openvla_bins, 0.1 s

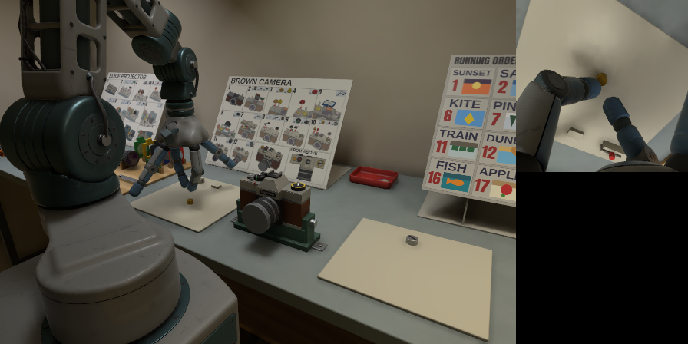R -163 24 776, 2 94 35, -65 -25 72, 10, tips 0 -15 158, 124 0 138, 0 15 158, -124 0 138. Base. Camera 350, -3 -94 -35

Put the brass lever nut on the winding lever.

129 133 130 128 128 128 17 128 128 128 128 128 128 128 128 128 128 128 128 128 128 128
